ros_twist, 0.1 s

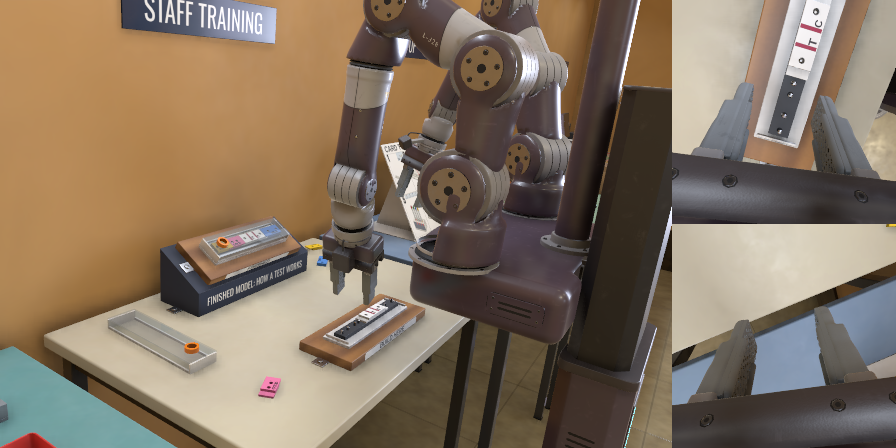R 373 -299 187, 23 10 -97, 96 -15 22, 50. L 262 119 102, 10 -33 -94, -99 -11 -6, 50. Base. Camera -216 936 500, 52 -81 -28, -82 -56 8

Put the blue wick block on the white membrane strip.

right_twist: {linear: {x: 0.170, y: 0.170, z: -0.039}, angular: {x: -0.48, y: 0.20, z: 0.75}}
right_gripper: {position: 0.050}
left_twist: {linear: {x: 0.026, y: 0.261, z: -0.020}, angular: {x: 0.57, y: 0.08, z: 0.41}}
left_gripper: {position: 0.050}
cmd_vel: {linear: {x: 0.000, y: 0.000}, angular: {z: 0.00}}
